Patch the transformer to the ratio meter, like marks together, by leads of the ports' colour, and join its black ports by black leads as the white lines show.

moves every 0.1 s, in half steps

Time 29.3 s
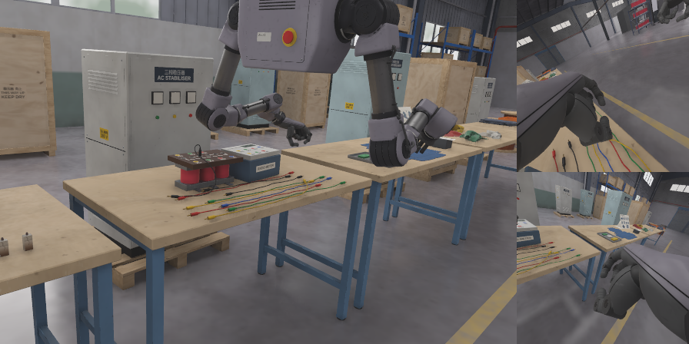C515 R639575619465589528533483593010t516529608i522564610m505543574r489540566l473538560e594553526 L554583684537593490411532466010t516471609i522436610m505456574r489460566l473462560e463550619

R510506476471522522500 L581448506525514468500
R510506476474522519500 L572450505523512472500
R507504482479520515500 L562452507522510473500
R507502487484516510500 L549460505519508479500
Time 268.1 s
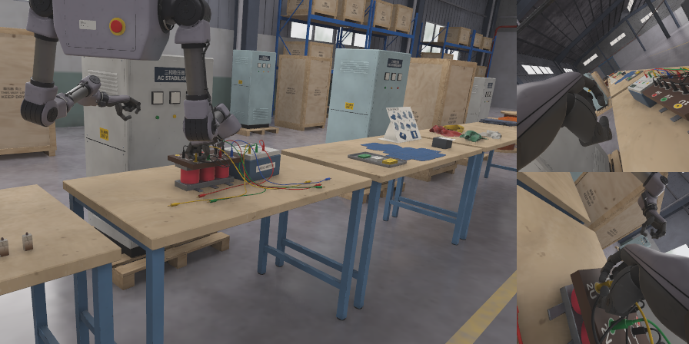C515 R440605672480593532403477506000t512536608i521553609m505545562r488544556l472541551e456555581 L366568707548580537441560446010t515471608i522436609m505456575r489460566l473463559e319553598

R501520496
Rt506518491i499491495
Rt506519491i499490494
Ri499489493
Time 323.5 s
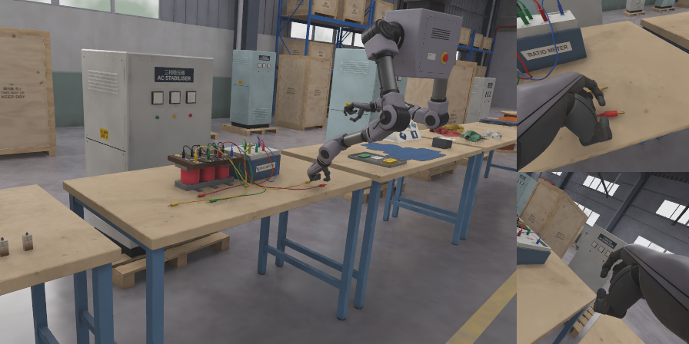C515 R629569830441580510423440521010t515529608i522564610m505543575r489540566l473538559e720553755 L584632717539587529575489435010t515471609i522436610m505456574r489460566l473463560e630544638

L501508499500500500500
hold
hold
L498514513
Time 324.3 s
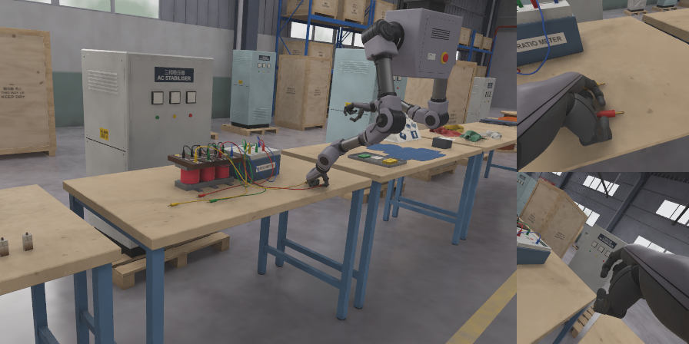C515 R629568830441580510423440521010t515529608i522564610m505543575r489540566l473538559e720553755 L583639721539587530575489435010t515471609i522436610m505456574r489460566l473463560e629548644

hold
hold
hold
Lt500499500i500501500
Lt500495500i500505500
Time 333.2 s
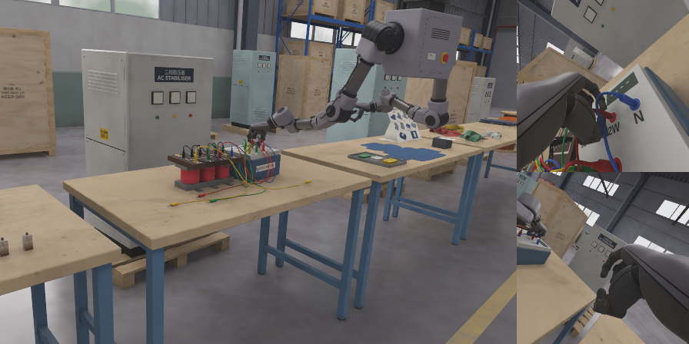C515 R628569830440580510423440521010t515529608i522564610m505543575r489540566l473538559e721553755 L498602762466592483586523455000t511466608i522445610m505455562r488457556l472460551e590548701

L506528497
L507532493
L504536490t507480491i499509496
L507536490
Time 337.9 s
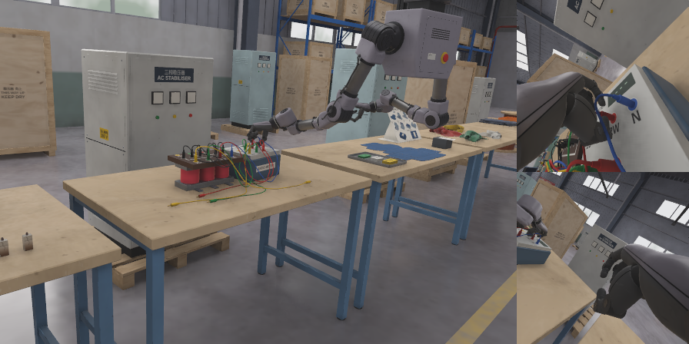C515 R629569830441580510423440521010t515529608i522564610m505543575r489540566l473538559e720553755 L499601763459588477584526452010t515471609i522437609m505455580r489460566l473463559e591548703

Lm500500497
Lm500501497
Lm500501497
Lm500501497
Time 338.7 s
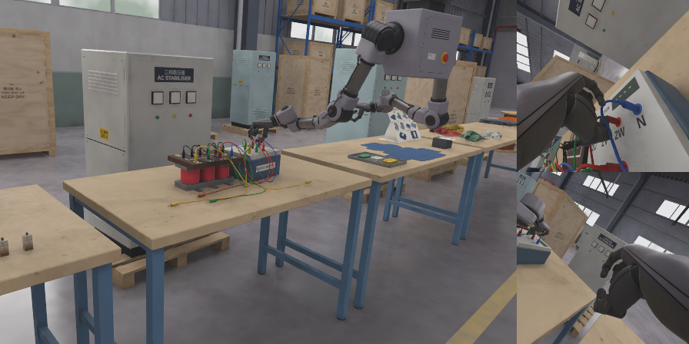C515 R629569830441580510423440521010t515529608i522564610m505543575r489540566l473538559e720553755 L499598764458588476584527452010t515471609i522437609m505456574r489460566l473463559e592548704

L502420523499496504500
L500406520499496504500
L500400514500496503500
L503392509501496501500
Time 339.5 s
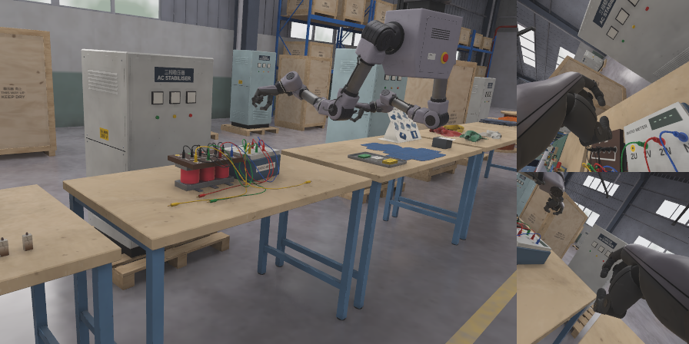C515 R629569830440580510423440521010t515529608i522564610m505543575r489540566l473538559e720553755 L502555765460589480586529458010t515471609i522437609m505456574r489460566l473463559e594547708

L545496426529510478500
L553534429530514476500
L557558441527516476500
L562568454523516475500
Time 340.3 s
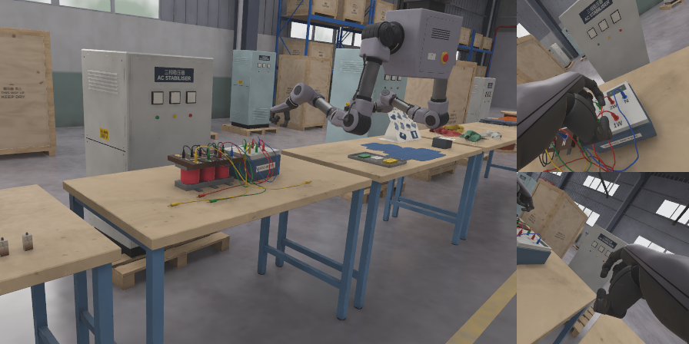C515 R629569830441580509423440521010t515529608i522564610m505543575r489540566l473538559e721553755 L527574745492598517585515449010t515471609i522437609m505456574r489460566l473463559e603553662

L566574470513510471500
L564574468512508472500
L561576468510506473500
L561580468510504473500
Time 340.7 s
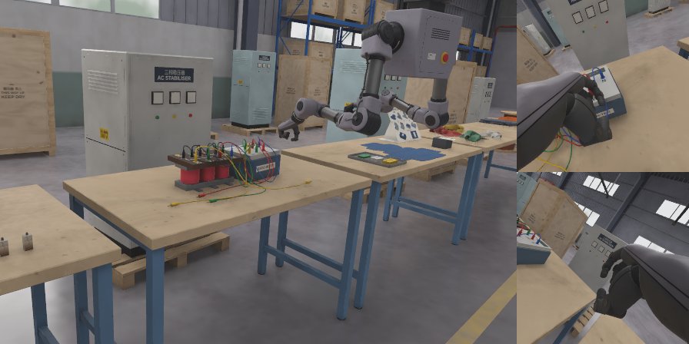C515 R629569830441580510423440521010t515529608i522564610m505543575r489540566l473538559e720553755 L544592738516595526583501444010t515471609i522437609m505456574r489460566l473463559e608550648

L557584470510500476500
L551586470509498480500
L550588471506498483500
L547590474504498487500
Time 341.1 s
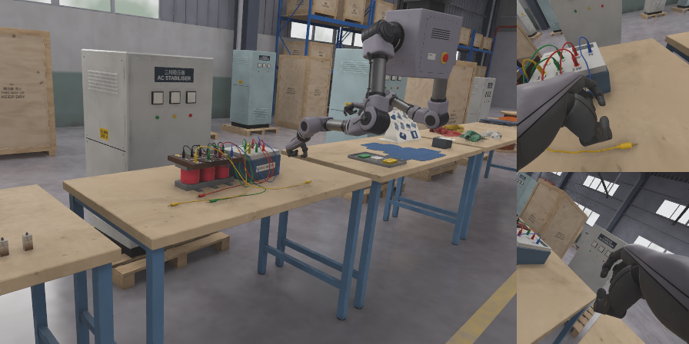C515 R629569830441580510423440521010t515529608i522564610m505543575r489540566l473538559e720553755 L556611731531589532583492444010t515471609i522437609m505456574r489460566l473463559e615548642

L543588478503498492500
L540582484503498494500
L534568489500498497500
L528556495
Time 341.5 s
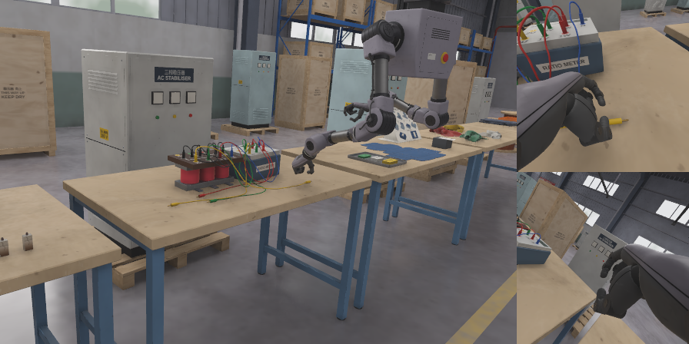C515 R629569830441580510423440521010t515529608i522564610m505543575r489540566l473538559e720553755 L564626728534587535583489445010t515471609i522437609m505456574r489460566l473463559e621549645

L520538497
L510518499
hold
L500500500
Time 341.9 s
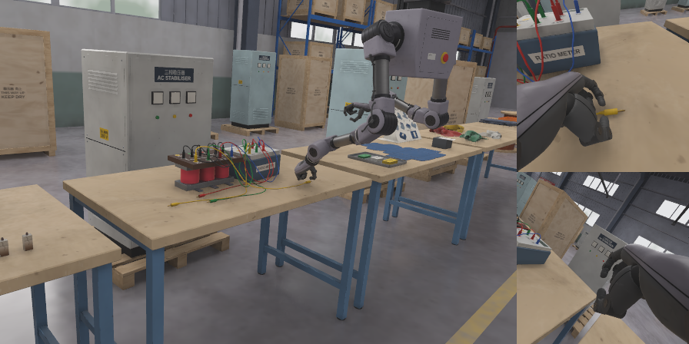C515 R629569830441580510423440521010t515529608i522564610m505543575r489540566l473538559e720553755 L568633727534587534583489446010t515471609i522437609m505456574r489460566l473463559e623550647

hold
L499506504
L497520517
L495530527
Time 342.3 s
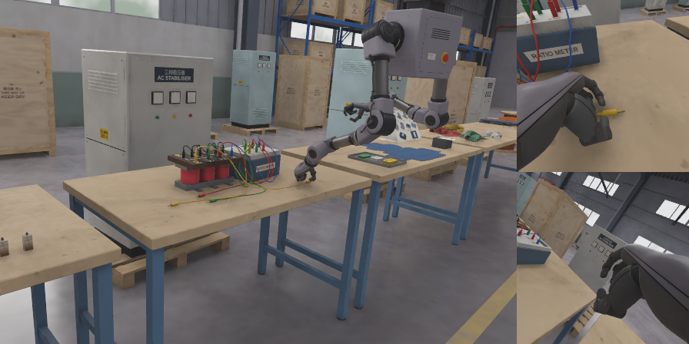C515 R629569830441580510423440521010t515529608i522564610m505543575r489540566l473538559e720553755 L568636730534587534583489446010t515471609i522437609m505456574r489460566l473463559e622551650

L497530517
L499524504
L499514499
hold
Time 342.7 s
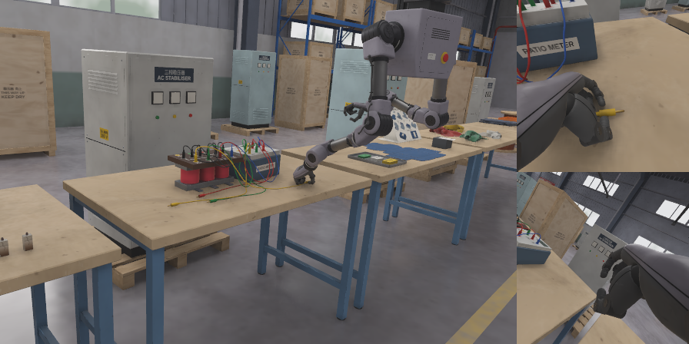C515 R629569830441580510423440521010t515529608i522564610m505543575r489540566l473538559e720553755 L567640731534587534583489446010t516471608i522437609m505456574r489460566l473463559e621552654

Li500499501
hold
Li500498501
Lt500497500i500502501
Lt500495500i500504501
hold
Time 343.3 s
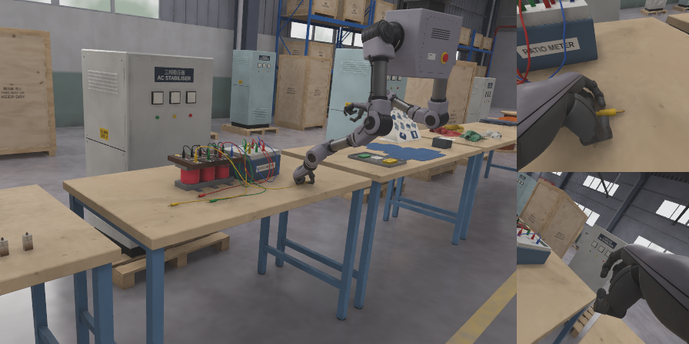C515 R629569830441580510423440521010t515529608i522564610m505543575r489540566l473538559e720553755 L567640731534588534583489446007t516469608i522439609m505456574r489460566l473463559e620552654

Lt499496500i499505500
Li499505500
Lt499498500i499505500
Lt500499499i500503498
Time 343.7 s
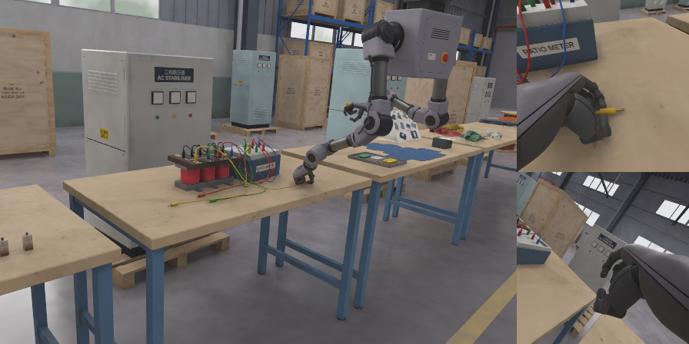C515 R629569830441580510423440521010t515529608i522564610m505543575r489540566l473538559e720553755 L567640731534587534583489446002t516467608i522444610m505456574r489460566l473463559e620552654

Lt501493496i500507495m500500497r500500497l500500498
Lt501488494i499511492
Lt501488494m500500497r500500497l500500497
L501498499t501487495i499512494m500500497r500500497
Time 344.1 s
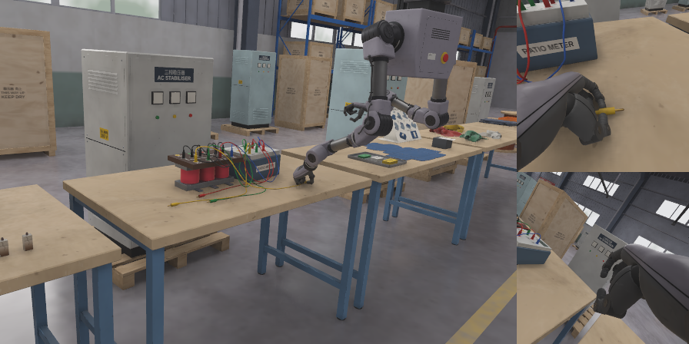C515 R629569830441580510423440521010t515529608i522564610m505543575r489540566l473538559e720553755 L567640731534587534583489446000t515465607i522445608m505456571r489460563l473463557e621552654

L501494499t502487495m500500497l500500498
L500488500t502490496i499509495m500500497r500500497l500500498
L499482501t503495498i500505498m500500497r500500497l500500498
L500480500m500500497l500499498
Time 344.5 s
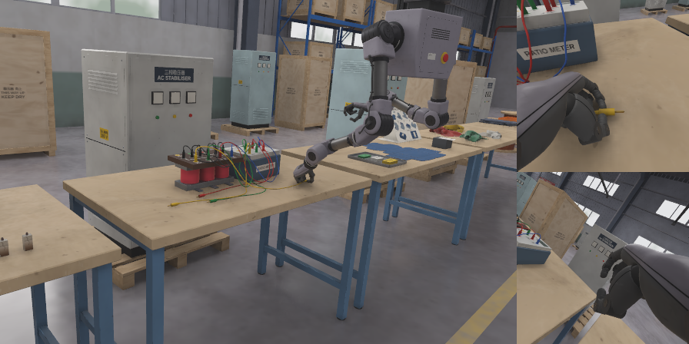C515 R629569830441580510423440521010t515529608i522564610m505543575r489540566l473538559e720553755 L567638731534588534583488446000t514465608i522445609m505456567r489460559l473463555e621552653

L500488500m500500497r500499497l500499498
Lm500500497l500499498
hold
Lm500499498r500499499l500499499
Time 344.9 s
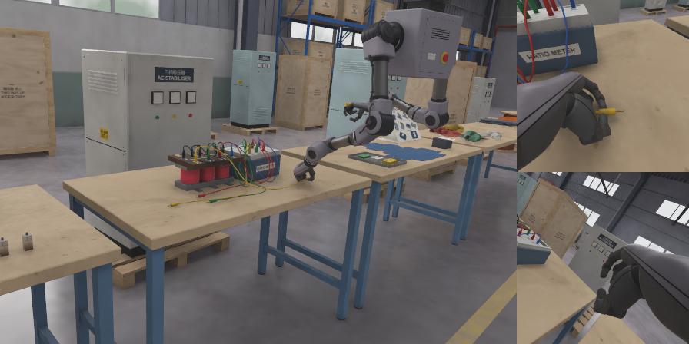C515 R629569830441580510423440521010t515529608i522564610m505543575r489540566l473538559e720553755 L567636731534587534583489446000t515466608i522445610m505456564r488459557l473461552e622551652

L500492500
L500472500
L496452499r500499500l500499499
L490434501
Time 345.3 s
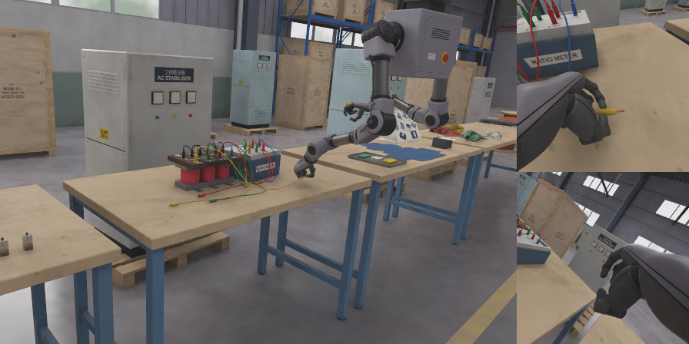C515 R629569830441580510423440521010t515529608i522564610m505543575r489540566l473538559e720553755 L567631731534588534583489446001t515466608i522445610m505455563r488458556l472460552e623550649

L483418503499500501500t502493497i500506496
L473402504493498507500
L466398502487496513500t502492496i499507495
L457400505483496517500t502490496i499508495
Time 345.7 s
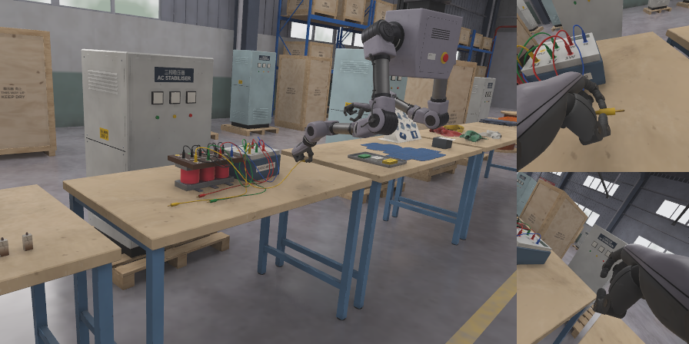C515 R629569830440580510423440521010t515529608i522564610m505543575r489540566l473538559e720553755 L563614731531590531584490447001t515466608i522445609m505455563r488457556l472460551e622549645

L450402506479496518500t502489495i499509494
L442406509476496521500t503488494i499510493
L436412509476496524500t503487494i499512493
L428418509474494525500
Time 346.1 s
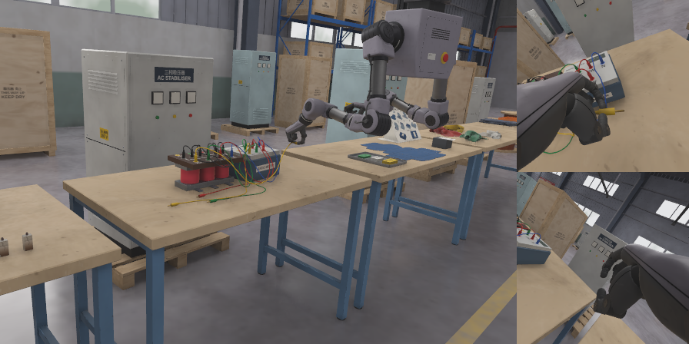C515 R629569830441580510423440521010t515529608i522564610m505543575r489540566l473538559e720553755 L549591732514598515587495452000t515465608i522445609m505455563r488457556l472460551e616551651

L422426509471494525500
L418432510471494525500
L411440511470494526500
L408450511468494528500
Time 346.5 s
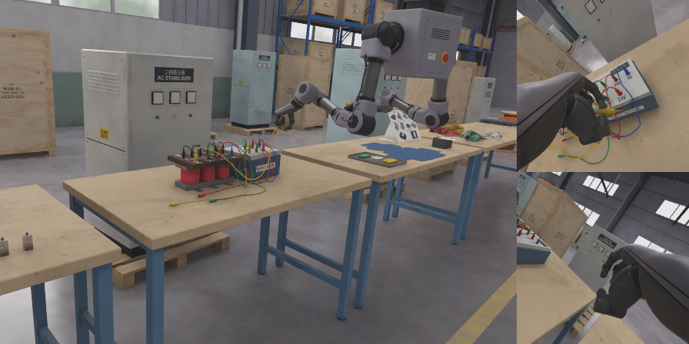C515 R629569830441580510423440521010t515529608i522564610m505543575r489540566l473538559e720553755 L533577733497600498590502456000t515465608i522445609m505455563r488457556l472460551e605554666

L404458513468494531500
L401468513468494531500
L398480513467494529500
L394494514467494529500
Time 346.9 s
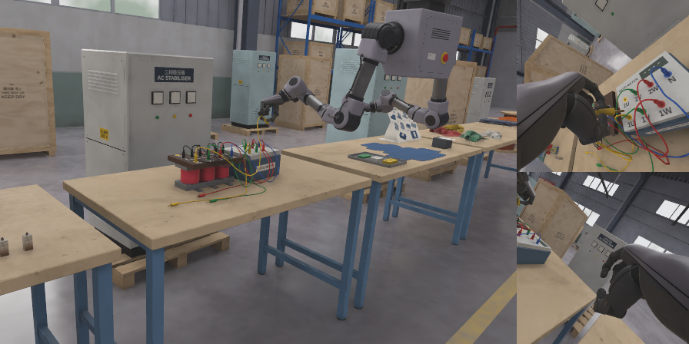C515 R629569830441580510423440521010t515529608i522564610m505543575r489540566l473538559e720553755 L509568735475593472591512460000t515465608i522445609m505455563r488457556l472460551e593552681

L394510514468494531500
L401532513470494529500t504487493
L411556511474496525500
L428578509484500515500
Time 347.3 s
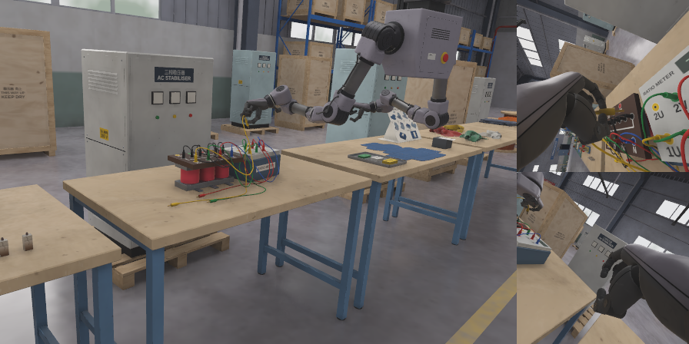C515 R629569830441580510423440521010t515529608i522564610m505543575r489540566l473538559e720553755 L487573736460577451589522461000t515465608i522445609m505455563r488457556l472460551e584548692

L449590505493502507500
L472588502
L486578503
L496562501
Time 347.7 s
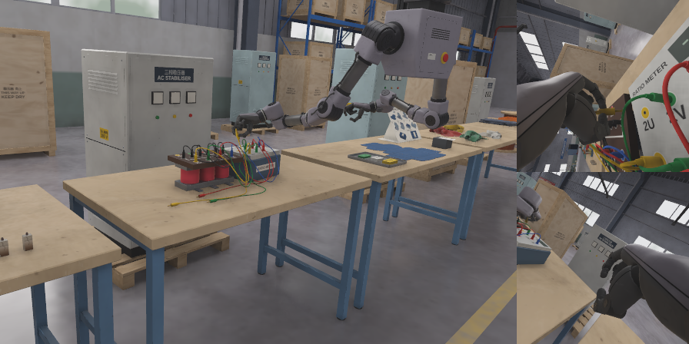C515 R629569830441580510423440521010t515529608i522564610m505543575r489540566l473538559e720553755 L479588737457574449589524460000t515465608i522445609m505455563r488457556l472460551e579545697

L499542501
L500522500t504488494i499511493
L500506500t502491496i499509495r500499499
Lt501494498i499506497
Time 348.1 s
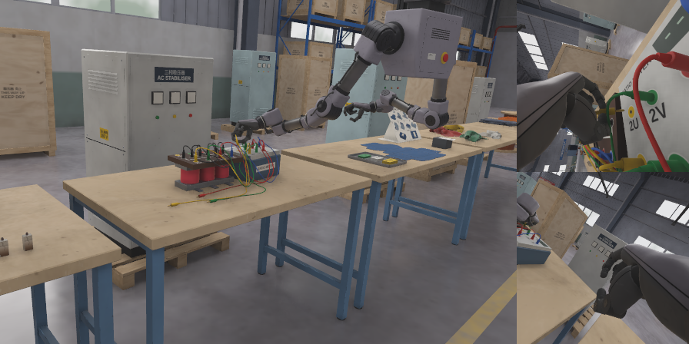C515 R629569830441580510423440521010t515529608i522564610m505543575r489540566l473538559e720553755 L479596737457574449588524460000t515465608i522445609m505455563r488457556l472460551e579544699

hold
hold
Lt502493497
L501504499
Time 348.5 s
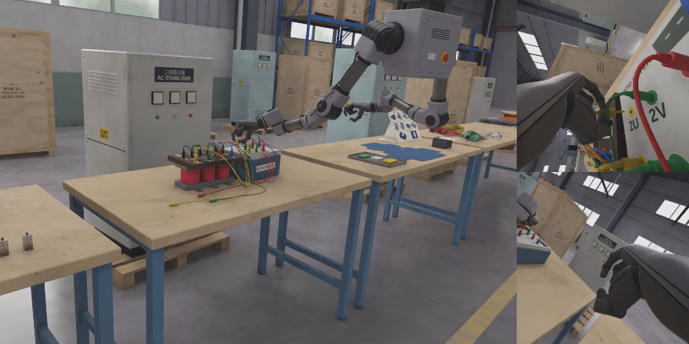C515 R629569830441580510423440521010t515529608i522564610m505543575r489540566l473538559e720553755 L479596737457575449588524459001t514466608i522445609m505455563r488456555l472460551e579544699

L504514499
L506518500
L501514501
L496506499
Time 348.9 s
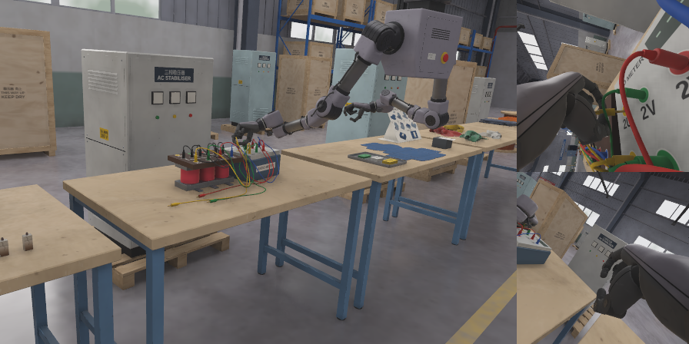C515 R629569830441580510423440521010t515529608i522564610m505543575r489540566l473538559e720553755 L479599737457575449588523459001t514466608i522445609m505455563r488456555l472460551e579544699

L494504497
L494504497
L494504497
hold
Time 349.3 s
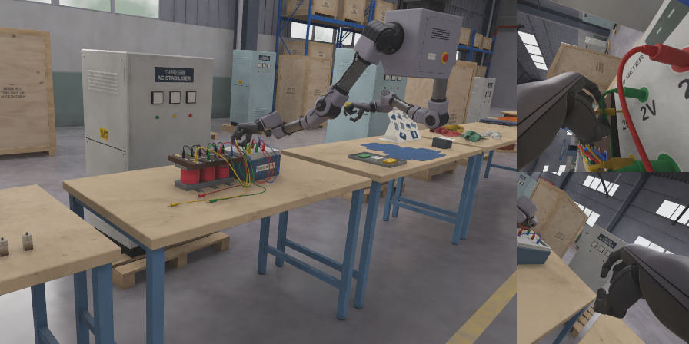C515 R629569830441580510423440521010t515529608i522564610m505543575r489540566l473538559e720553755 L478599737457575449588524460000t514466608i522445609m505455563r488456555l472460551e578543699

L500502500
L504502504
L508502511
L510500513
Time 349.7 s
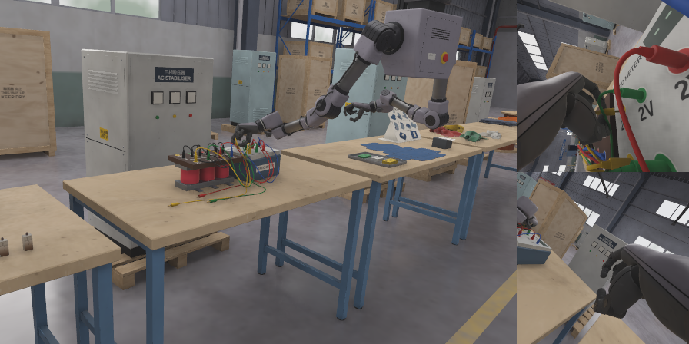C515 R629569830441580510423440521010t515529608i522564610m505543575r489540566l473538559e720553755 L479600737457575449588523460001t514466608i522445609m505455563r488456555l472460551e578543700

L508498509
hold
hold
hold
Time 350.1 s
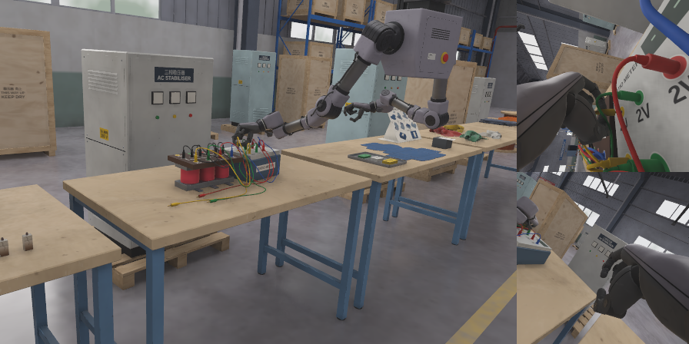C515 R629569830441580510423440521010t515529608i522564610m505543575r489540566l473538559e720553755 L480600738457575449588524459001t514466608i522445610m505455563r488456555l472460551e579544700

hold
L504500507
L508498511503498500500t502491496i499508495
L508498511506498497500t502490496i499509495
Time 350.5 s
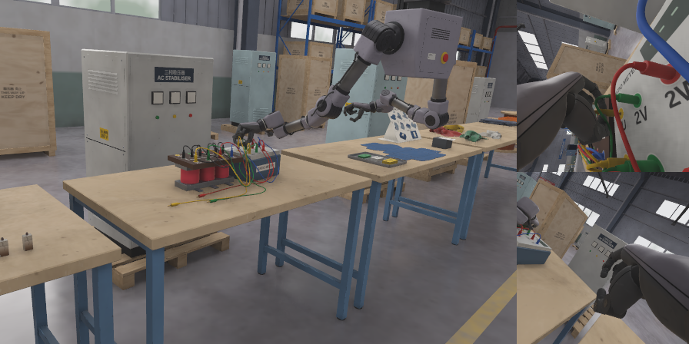C515 R629569830441580510423440521010t515529608i522564610m505543575r489540566l473538559e720553755 L481599740457575450589524460001t514466608i522445610m505455563r488456555l472460551e579544701

L506500506507500496500t502491496
L503504503510500496500t503490495
L501506501513498496500t503491496
L500506500516498493500t503490495i499510494
